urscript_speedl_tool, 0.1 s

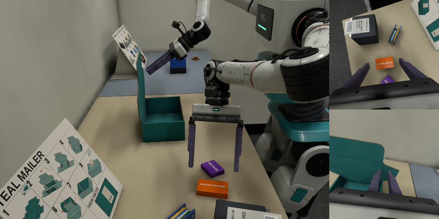R -77 351 1160, -82 57 -2, -3 -1 100, 25. L 110 477 657, -11 89 -44, -97 0 23, 111. Base. Camera 1358, -2 42 91, 100 5 0

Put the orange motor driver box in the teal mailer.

speedl(in_tool([0.000, 0.000, 0.000, 0.00, 0.00, 0.00]), a=5) # right
rq_move(206) # right
speedl(in_tool([-0.009, -0.002, 0.108, 0.00, 0.00, 0.00]), a=5) # left
rq_move(34) # left
set_base([0.000, 0.000, 0.00])
